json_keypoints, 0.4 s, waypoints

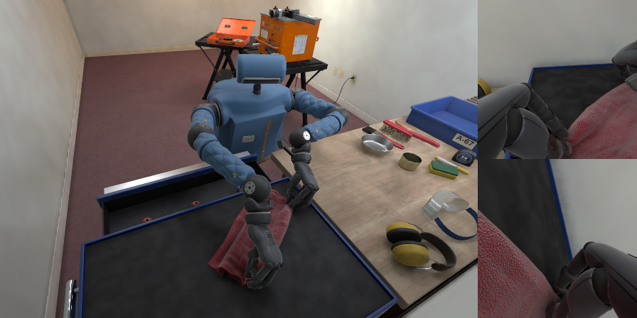R 842 -376 127, 22 -55 -80, 97 24 10, 4, tips 14 30 124, 24 51 125, 6 49 125, -13 40 61. L 682 -151 130, 22 -56 -80, -97 -21 -12, 3, tips 18 -32 125, 24 -51 125, 6 -53 125, -13 -41 58. Camera 1043 -533 715, -69 34 -64, 42 91 3
{"right": {"points": [815.5, -309.7, 223.3, 830.5, -378.9, 125.8, 853.2, -373.3, 128.1], "thumb": [13.9, 29.6, 123.9], "index": [23.8, 50.6, 125.0], "middle": [5.6, 48.6, 125.4], "ring": [-13.2, 40.3, 60.8]}, "left": {"points": [656.2, -84.4, 226.7, 671.0, -153.5, 129.0, 693.3, -148.7, 131.7], "thumb": [17.9, -32.2, 124.8], "index": [23.8, -50.8, 125.0], "middle": [5.6, -52.6, 125.2], "ring": [-13.4, -41.0, 57.8]}}

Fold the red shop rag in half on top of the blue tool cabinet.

{"right": {"points": [816.5, -311.4, 229.4, 832.9, -380.1, 131.9, 852.2, -375.4, 133.8], "thumb": [18.9, 54.6, 116.0], "index": [22.7, 38.4, 119.9], "middle": [5.6, 37.8, 119.4], "ring": [-13.2, 41.3, 57.3]}, "left": {"points": [655.7, -85.5, 235.4, 671.8, -154.2, 137.8, 691.2, -150.0, 140.1], "thumb": [18.8, -55.1, 117.3], "index": [22.8, -39.2, 120.5], "middle": [5.6, -42.4, 120.2], "ring": [-13.4, -42.6, 56.2]}}
